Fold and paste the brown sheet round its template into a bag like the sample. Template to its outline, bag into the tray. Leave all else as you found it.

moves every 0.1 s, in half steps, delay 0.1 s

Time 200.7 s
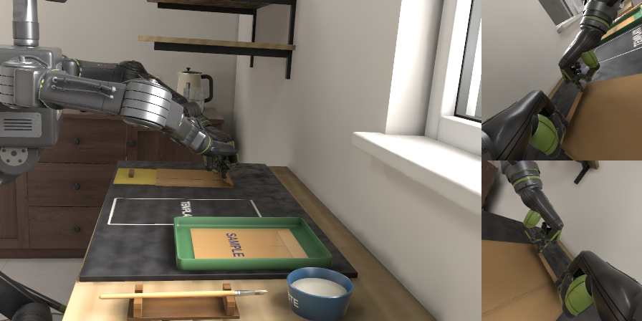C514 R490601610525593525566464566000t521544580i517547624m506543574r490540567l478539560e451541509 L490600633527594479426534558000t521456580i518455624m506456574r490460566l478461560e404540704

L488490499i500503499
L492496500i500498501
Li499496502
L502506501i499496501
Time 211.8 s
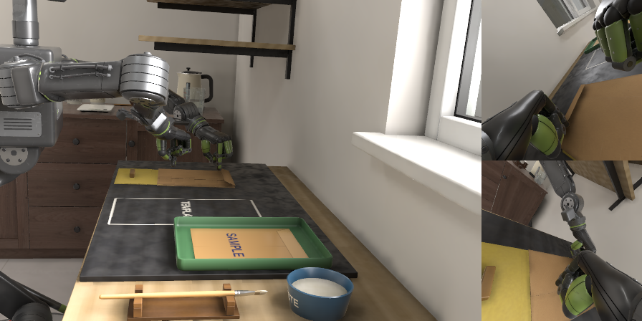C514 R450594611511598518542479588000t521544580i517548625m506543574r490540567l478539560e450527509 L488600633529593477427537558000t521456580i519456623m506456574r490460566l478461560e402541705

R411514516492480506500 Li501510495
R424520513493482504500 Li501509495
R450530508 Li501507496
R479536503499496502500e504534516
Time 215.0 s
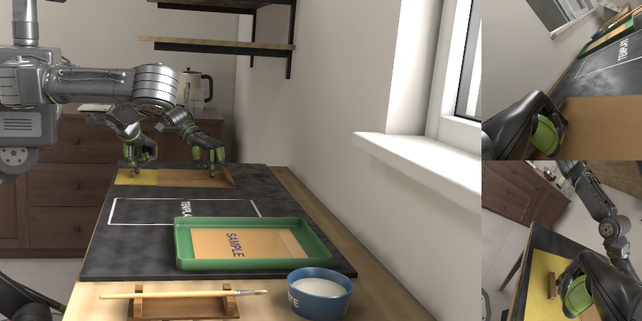C514 R426602614504599513527486595000t521544580i518548625m506543574r490540567l478539560e454533520 L483602617529593477427537557000t521456580i517452624m506456574r490460566l478461560e405554701

R495500495 Li500501500
R495498495i499500500 Li500499501
R495498495 Li500500501
R499500498 Li500498500
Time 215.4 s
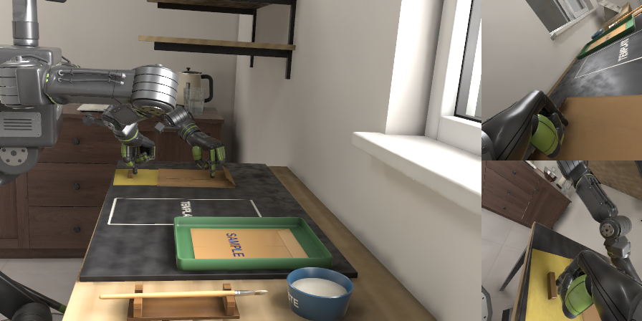C514 R425602613504599514527486595000t521544580i518548625m506543574r490540567l478539560e454534519 L483602617529593477427537557000t521456580i517453624m506456574r490460566l478461560e405554701

hold
Li500500501
hold
Li500498501
Li500500501
hold
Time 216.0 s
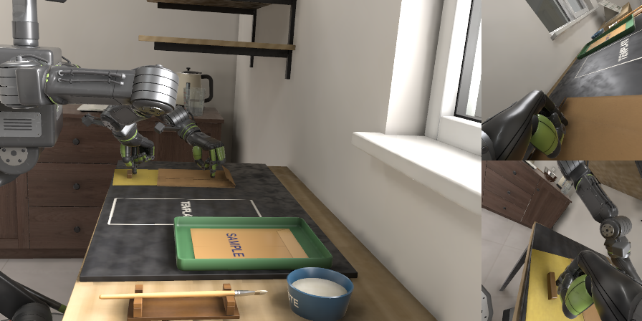C514 R425602613504599514527486595000t521544580i517548625m506543574r490540567l478539560e454534519 L483602617529593477427537557000t521456580i517452624m506456574r490460566l478461560e405554701

R502500499 Li500501500
Li500502499
Li500501499
hold
R502498499 L494532498i500499500
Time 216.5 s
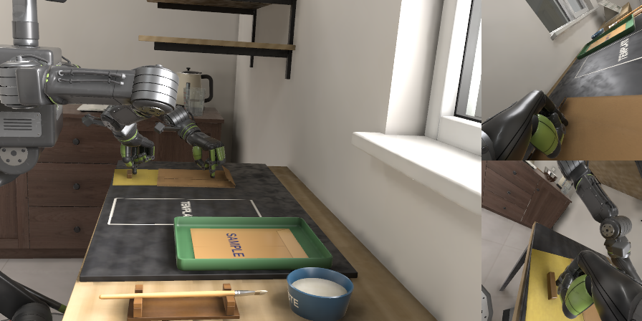C514 R425602613504599514527486595000t521544580i517548625m506543574r490540567l478539560e454534519 L483602617529593477427537557000t521456580i517453624m506456574r490460566l478461560e405554701

R506488500 L494512500i500498501
R510474501 L494484500i501503499e506474502
R516464502 L497454497i500500499e507456504
R520458503 L499430498i500503499
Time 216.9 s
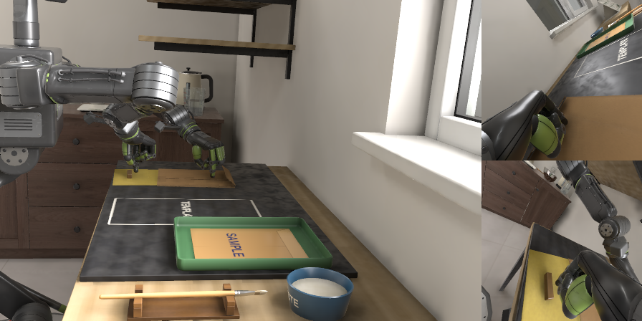C514 R426600613504599513528486595000t521544580i517548625m506543574r490540567l478539560e453531518 L482601617527594478426535558000t521456580i517451624m506456574r490460566l478461560e405552701

R523456506 L496446499i499499501
R525456507 L498474501i500499501
R517468505
hold
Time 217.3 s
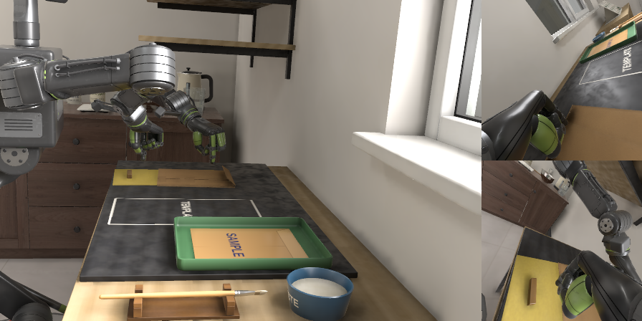C514 R431591614504599513528486595000t521544580i517548625m506543574r490540567l478539560e452522517 L482591617527594479426534558000t521456580i517452625m506456574r490460566l478461560e406544702

hold
hold
R498498499 Li499498501
hold
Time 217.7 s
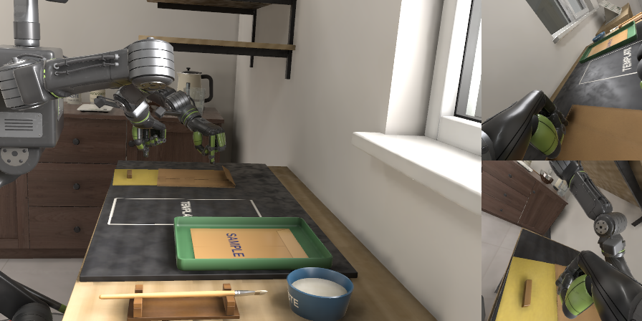C514 R432590614504599513527486595000t521544580i517548625m506543574r490540567l478539560e451520516 L482591617527594479426534558000t521456580i518454624m506456574r490460566l478461560e406544702

L496496499
L496496501
hold
hold
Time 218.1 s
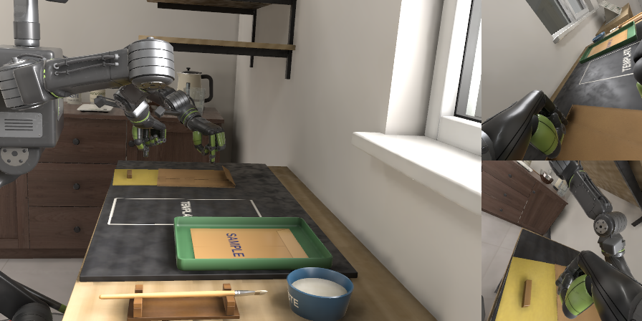C514 R432589614504599513527486595000t521544580i517548625m506543574r490540567l478539560e451520516 L482591617527594479426534558000t521456580i517452625m506456574r490460566l478461560e405544702

hold
Lt503498502i499493502m500500502
Lt515485507i498465504m500499518r500501508l500500502
Lt527470508i500434495m498467548r499491535l499500516
Lt531459501i508419474m498414541r495448553l491475541
Lt522457489i508438468m499395508r493406531l481433535
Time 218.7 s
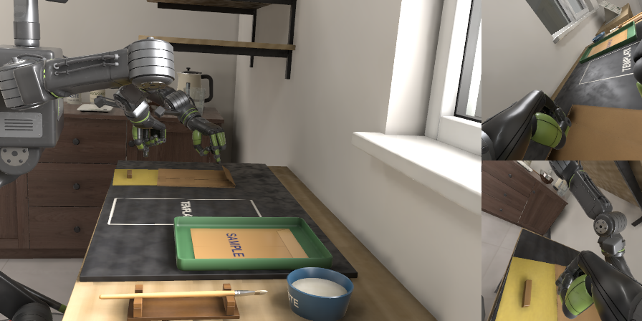C514 R432589614504599513527486595000t521544580i517548625m506543574r490540567l478539560e451520516 L482591617527594479426534558000t535443588i515419629m505454596r490461578l478462564e405544702

Lt507466483i510466474m501422481r494406497l481422512
Lt499481488i505491492m501475486r498452486l489448492
Lt499494495i503504503m500498498r500489492l498483491
Lt500504505i498552521m500532518r501509506l500498498
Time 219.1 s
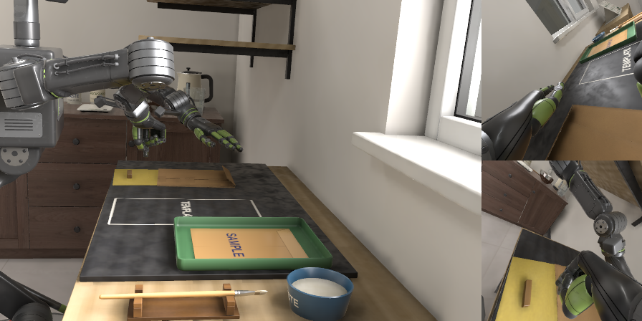C514 R432589614504599513527486595000t521544580i517548625m506543574r490540567l478539560e451520516 L482591617527594479426534558028t557398576i526358599m504351606r483363605l459388595e405544702

Lt499519516i495590499m500583509r503557514l504524510
Lt489529523i495586461m501602468r506594484l514565500
Lt481530519i497549447m501573441r506584447l517573472
Lt481518511m501526448r504542440l512550454
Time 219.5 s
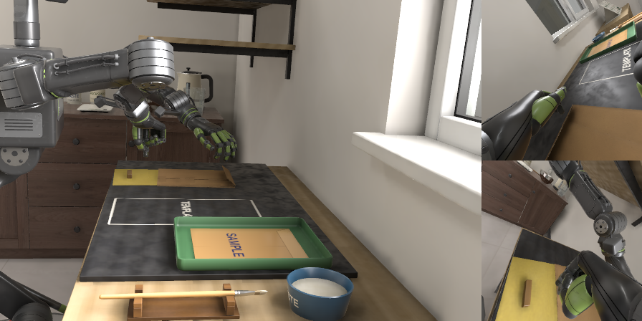C514 R432589614504599513527486595000t521544580i517548625m506543574r490540567l478539560e451520516 L482591617527594479426534558000t554413591i521447603m504434617r486421619l466414604e405544702

Lt488513506r501506465l506515461
Lt496503501i500500494m500500493l504501485
Lt499502500m500500497r500499497l501500494
Rt500500503i500504501m500500501 Lt499502499l501499497
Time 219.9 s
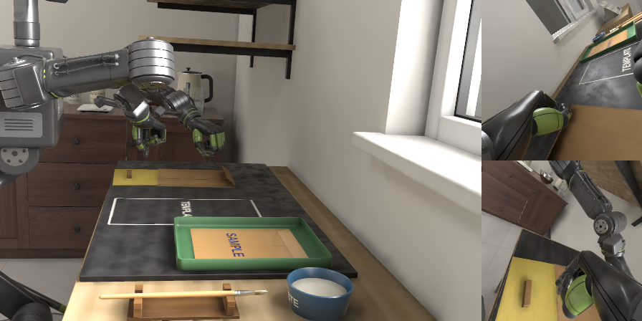C514 R432589614504599513527486595000t521544580i517548625m506543574r490540567l478539560e451520516 L482591617527594479426534558000t535433602i520459566m505460565r490463560l478463558e405544702

Rt499497520i499519504m499501514 Lt499502500r500500499l501500498
Rt496478539i501533504m498517537 Lt500502500l500499499
Rt495455540i502550500m499541547 Lt499500500
Rt496451524i505540496m501555535l501500500
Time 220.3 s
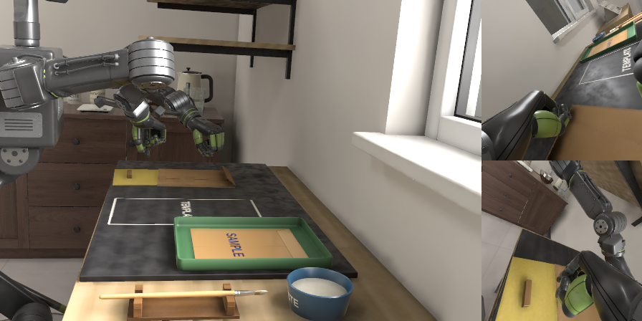C514 R432589614504599513527486595000t520541600i517564628m505545590r490540567l478539560e451520516 L482591617527594479426534558000t535435602i520459564m505460564r490462559l478463555e405544702

Rt497463505i506527496m502543515 Lt499500500
Rt499482498i505513497m501527502
Rt499492498
Rt500497499m500506500
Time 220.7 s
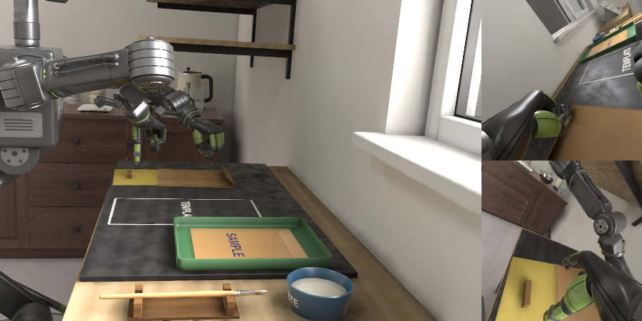C514 R432589614504599513527486595096t515491624i523603625m506600626r490540567l479539560e451520516 L482591617527594479426534558000t535435602i520459563m505460564r490462559l478463555e405544702

Rt500503501i500498501m500499500
R504502499500510500500t500513501i500488500m500488500 L514504516501490502500
R515504498498526501500t500515501 L540512546503476505500
R521506499497534503500t500512500i500490500m500488500 L558518565504468507500
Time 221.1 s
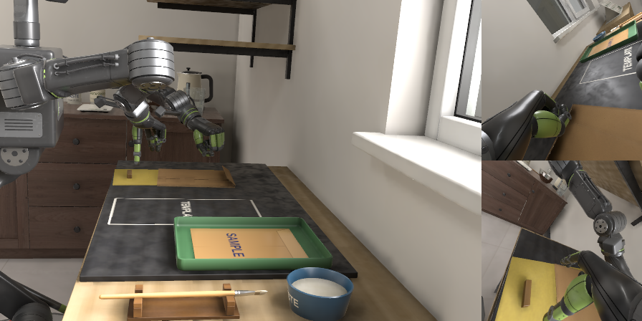C514 R433590614504599513530486594094t515492624i523600626m506602625r490540567l479539560e451521517 L483591619527594480424534556000t535435602i520459563m505460564r490462559l478463555e405545702

R521506499497536503500t500510500i500489500m500488500e506506524 L562518570504464507500
R521506497497538503500t500513500i500487500m500488500 L562518570504464507500
R521506497495538503500t500514500m500488500 L563518568504464507500e523500477
R521506497495536505500t500511500i500489500m500488500 L545512549505474505500
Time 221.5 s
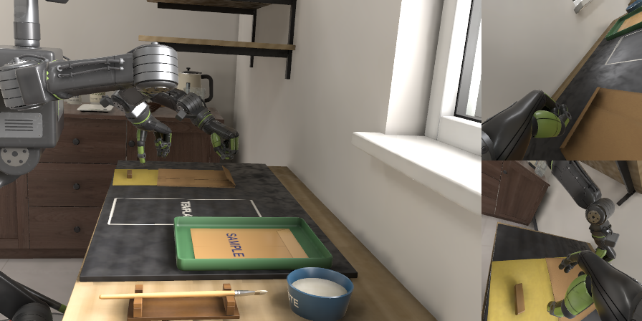C514 R438591614505599509555490583061t515509625i523584626m506585625r490540567l479539560e453523521 L497596633525596489411527536000t535435602i520459563m505460564r490462559l478463555e407547700

R521506497497536503500t500509500i500493500m500489500 L519502523503488503500
R521506497497538503500t500502500m500495500
R521506499495538503500t500502500i500496500m500496500
R521506499495538503500i500498500r500500499e506500533 L499498498501500498500
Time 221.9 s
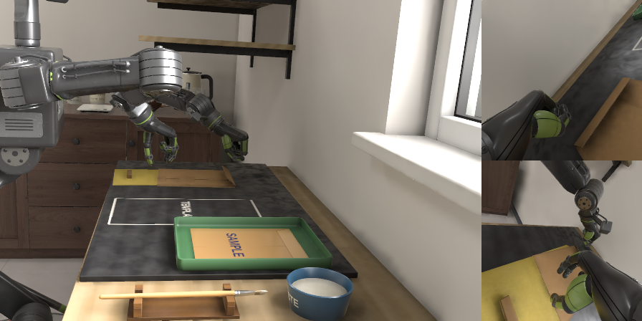C514 R443593613503600505576494565038t515521625i523574625m506573625r490540567l479539560e454524527 L503598640523597494406524525000t535435602i520459563m505460564r490462559l478463555e410546697

R521506497497536503500t501509498i500495499m500495498r500501498l500500498e502498532
R523506498497536503500t500505499i500498499m500497499r500500499l500500499
R523506498495536503500t501511498i500494499m500495499r500501498l500501498
R515504498495528503500t499497501i500501501m500502501r500500501l501500501
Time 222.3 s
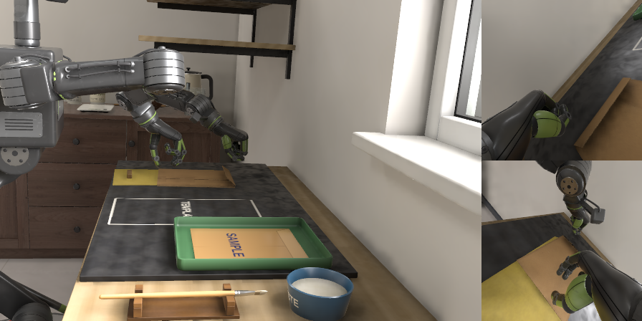C514 R448595613501600502591498542028t516526624i523569625m506569624r490540565l478539559e455525533 L503598640523597494406524525000t535435602i520459563m505460564r490462559l478463555e410546697

hold
R499498498500502500500
R499498498
Rt500499500
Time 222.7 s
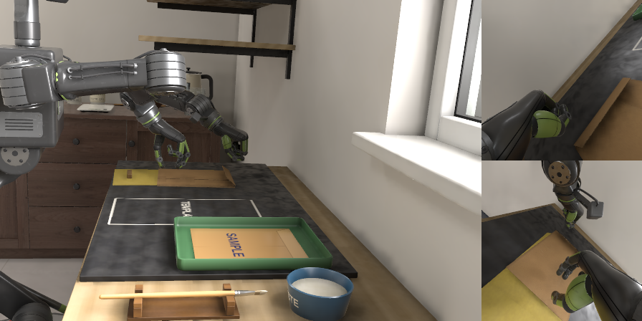C514 R450596613500600500595500530031t515524624i523570626m506570625r490540566l479539560e455526536 L503598640524597494406524525000t535435602i520459563m505460564r490462559l478463555e410546697

hold
R498498499
hold
R496498501
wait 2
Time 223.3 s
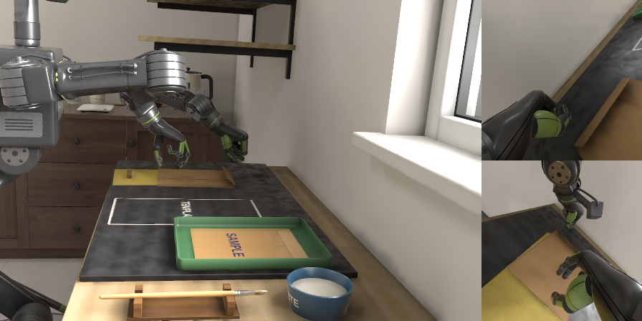C514 R450596613500600500595500530032t515523624i523570626m506570625r490540566l479539560e456526537 L503598640524597494406524525000t535435602i520459563m505460564r490462559l478463555e409546697

R499498498
B496502498
B484508492
B470515485
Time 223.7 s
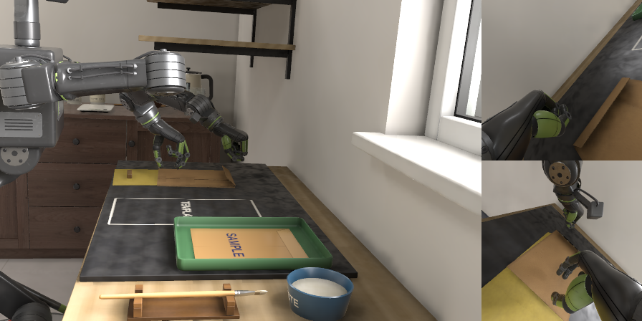C514 R449596612500600500595500530032t515523624i523570626m506570625r490540566l479539560e455526537 L503598640523597494406524526000t535435602i520459563m505460564r490462559l478463555e409546697

B459522480
B453525478
B453524478
B461520481
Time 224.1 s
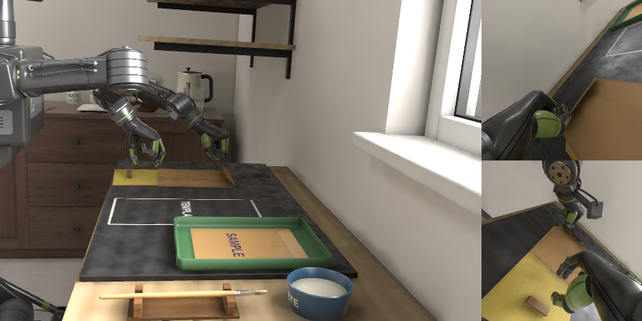C514 R433595612500600500597500525032t515523624i523570626m506570625r490540566l479539560e434526536 L487597636523597493408525531000t535435602i520459563m505460564r490462559l478463555e397546699

B474514487
B489506494
hold
hold
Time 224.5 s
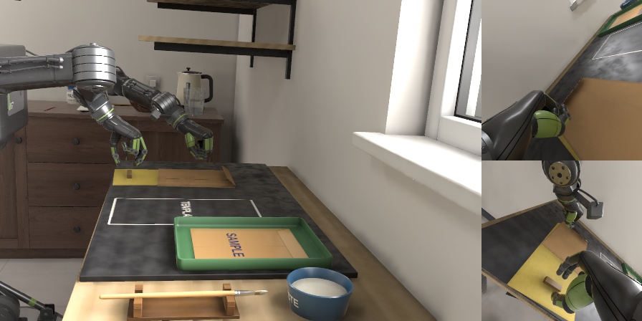C514 R420595612501600500598499521032t515523624i523570626m506570625r490540566l479539560e418526535 L475597635523597491409525534000t535435602i520459563m505460564r490462559l478463555e389546700

hold
hold
hold
R496496501
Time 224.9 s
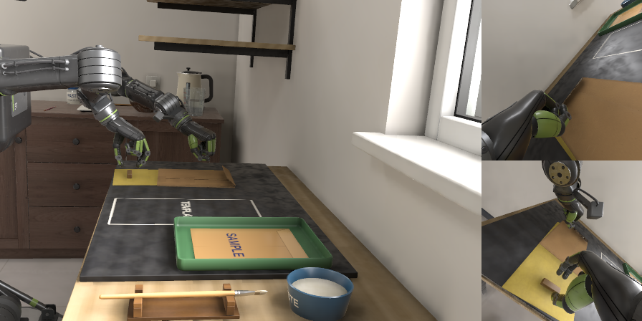C514 R421596612500600500598500521032t515523624i523570626m506570625r490540566l479539560e419526535 L477598634523597492409524534000t535435602i520459563m505460564r490462559l478463555e389546700

hold
hold
hold
L497518497502502507500
